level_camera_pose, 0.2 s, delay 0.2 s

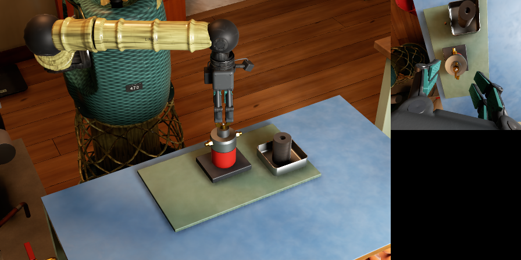R 41 1086 1435, 1 100 1, 0 1 -100, 75. Camera 2171, -2 63 78, 100 3 0
R510772609501600501500501400075

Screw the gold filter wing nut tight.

R510757609501600500500500400110
